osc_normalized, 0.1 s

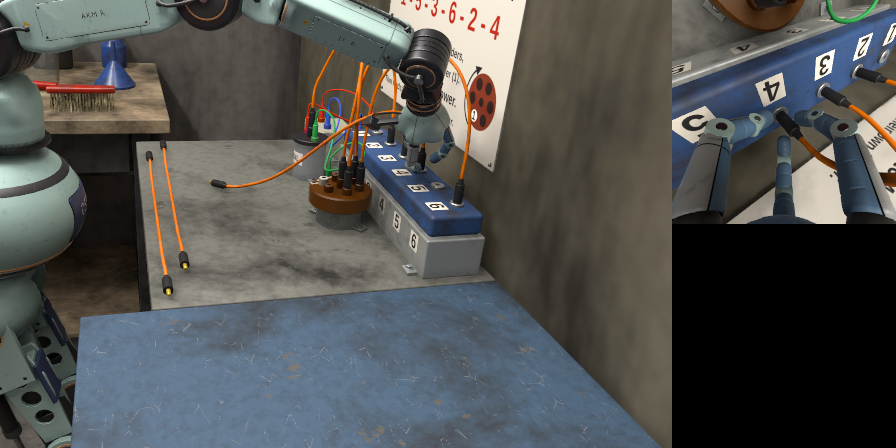R 728 -132 147, 30 47 -83, 60 59 55, 29, tips 0 -22 147, 19 11 147, -20 11 147. Base. Camera 192 -1217 552, 30 86 -42, 95 -29 8

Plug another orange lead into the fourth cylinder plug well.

[-0.058, -0.051, 0.045, -0.001, 0.040, -0.037, 0.80, 0.000, -0.028, 0.011, 0.033, 0.022, 0.017, -0.040, 0.023, 0.017, 0.000, 0.000, 0.000]
